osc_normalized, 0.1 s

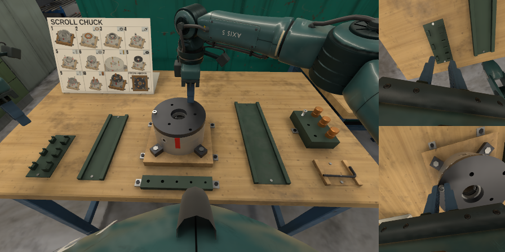R 541 10 1001, -1 0 -100, -100 1 1, 12. L 409 444 1027, 1 0 -100, -49 -87 -1, 29. Base. Head 2 47. Camera 109 3 1330, 68 2 -73, 3 -100 0

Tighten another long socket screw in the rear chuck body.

[0.000, 0.000, 0.000, -0.003, -0.003, -0.336, 0.99, 0.000, 0.000, 0.000, 0.000, 0.000, 0.000, 0.48, 0.000, 0.000, 0.000, 0.000, 0.000]
